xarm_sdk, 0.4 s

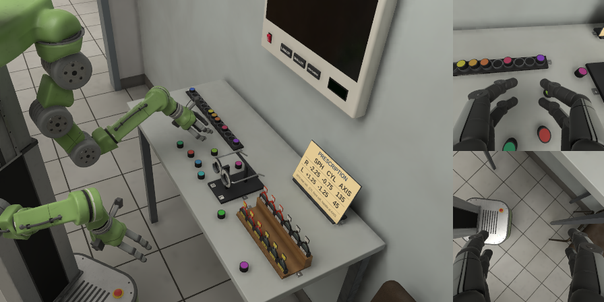R 384 -41 105, 4 31 -95, 99 12 9, 126, tips 18 -74 147, 18 74 147, -18 74 147, -18 -74 147. L 329 573 84, 48 50 -73, 72 -70 0, 36, tips 18 26 146, 18 -26 146, -18 -26 147, -18 26 146. Base. Camera 945 -613 1100, -31 70 -64, 91 42 3
right.set_servo_cartesian([383.5, -40.9, 105.1, 174.9, -17.5, 98.4])
right.set_gripper_position(850)
right.move_thumb(18.4, -73.8, 146.7)
right.move_index(18.4, 73.7, 146.7)
right.move_middle(-18.4, 73.6, 146.7)
right.move_ring(-18.4, -73.7, 146.7)
left.set_servo_cartesian([329.5, 573.3, 84.2, -179.6, -43.5, 45.6])
left.set_gripper_position(243)
left.move_thumb(18.4, 26.1, 146.3)
left.move_index(18.4, -25.9, 146.5)
left.move_middle(-18.4, -26.2, 146.5)
left.move_ring(-18.4, 26.0, 146.3)
base.move(0.0, 0.0, 0.0)

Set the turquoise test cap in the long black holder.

right.set_servo_cartesian([383.5, -41.0, 105.1, 174.8, -17.5, 98.4])
left.set_servo_cartesian([350.8, 509.6, 83.7, -180.4, -44.1, 28.5])
left.set_gripper_position(242)
left.move_thumb(18.4, 26.2, 146.3)
left.move_index(18.4, -26.0, 146.4)
left.move_middle(-18.4, -25.6, 146.0)
left.move_ring(-18.4, 25.7, 145.8)
base.move(-0.2, 0.0, 0.0)
